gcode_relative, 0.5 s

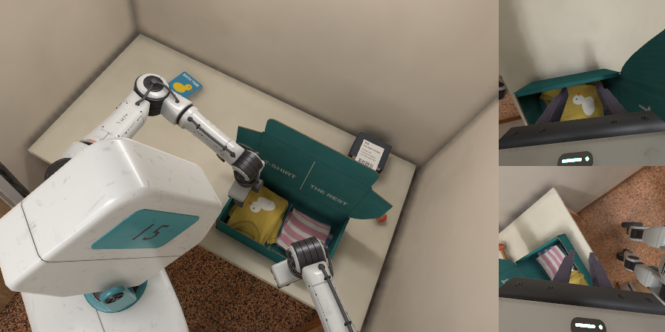R 438 -105 172, 12 -1 -99, -99 11 -12, 35. L 471 196 68, 15 9 -98, 83 52 18, 70. Base. Camera 133 -188 1179, 31 37 -88, 87 -48 11

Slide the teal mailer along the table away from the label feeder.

T2 G91 G1 X-14.6 Y22.4 Z-0.4
